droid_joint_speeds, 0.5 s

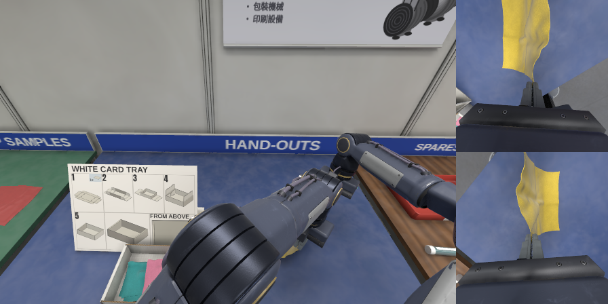R joints 41 47 56 72 -47 91 -124, 515 -325 944, -15 15 -98, 67 74 1, 2. L joints -69 60 -28 72 13 68 2, 376 -199 949, 0 0 -100, -67 -74 0, 1. Torso joints 483. Base. Camera 60 -3 1511, 80 0 -61, 0 -100 0

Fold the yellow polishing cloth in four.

[0.13, -0.03, 0.00, 0.12, 0.00, -0.08, -0.05, 1.00, -0.05, 0.06, 0.03, -0.01, 0.02, -0.05, 0.07, 1.00, 0.000, 0.000, 0.000, 0.000]
